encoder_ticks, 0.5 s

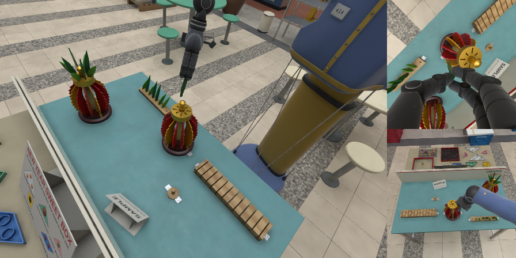R joints 107 45 -114 118 -60 -5 100, 739 -181 352, 24 17 -96, 45 85 26, 0, tips 0 -8 175, 15 8 177, -15 4 176. Torso joints 899. Base. Camera 1063 436 813, -37 -54 -76, -90 43 13
3269,2561,747,3389,1363,1993,3181,0,0,-8,175,15,8,177,-15,4,176,899,0,0,2048

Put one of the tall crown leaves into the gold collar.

3265,2485,771,3369,1356,2007,3248,0,0,-1,172,15,2,175,-15,1,174,899,0,0,2048
